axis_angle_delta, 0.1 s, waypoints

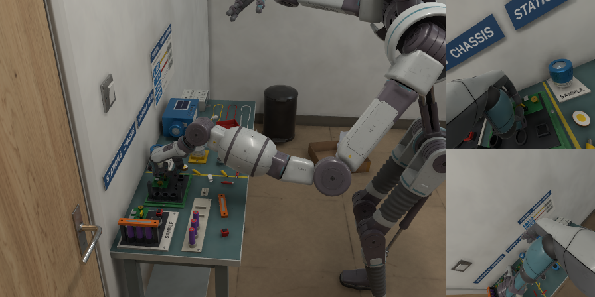R 604 25 1373, 46 73 -51, 70 -65 -30, 119, tips 21 -14 152, 30 130 154, 6 130 155. L 867 271 844, 10 -7 -99, -99 -15 -9, 0, tips 24 -44 133, 27 -70 135, 9 -56 78. Base. Camera 504 1614 1807, 10 -85 -52, -99 -11 -1

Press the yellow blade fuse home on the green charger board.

right position: 0.0 0.0 0.0; rotation: -0.20 0.88 -0.44 0.2
left position: 0.0 0.0 0.0; gripper: 0.4; thumb: 0.0 0.3 0.0; index: -0.1 -0.6 0.0; middle: 0.0 0.1 0.7
base: 0.0 0.0 0.0
